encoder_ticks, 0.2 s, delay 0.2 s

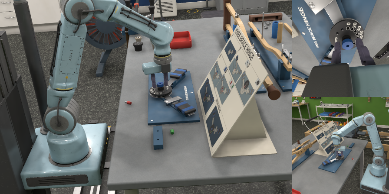R joints -2 12 19 114 -22 64 82, 441 128 860, -1 0 -100, -97 -25 1, 35. Torso joints 308. Base. Camera 447 -1239 1527, -5 88 -47, 100 1 -9
2024,2185,2265,3347,1797,2781,2976,35,308,0,0,2048

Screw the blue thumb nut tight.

2072,2185,2345,3356,1776,2780,2457,35,308,0,0,2048
